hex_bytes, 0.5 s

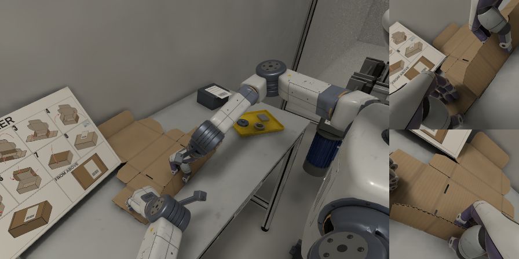R 2 653 636, 12 99 -11, -75 16 64, 0, tips 12 37 123, 20 48 123, 4 51 122, -13 53 122, -28 56 110. L -91 655 504, -13 97 21, 54 24 -81, 28, tips 14 -26 124, 21 -69 125, 4 -69 125, -13 -70 122, -27 -72 109. Base. Camera 675, 4 57 82, 100 -7 0

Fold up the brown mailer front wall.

8037BC80C800800800FFF80A7F280180080080080180380A8008008008008008008138447F8800800800A7B813818807800800800800800800800800800800800800800800800
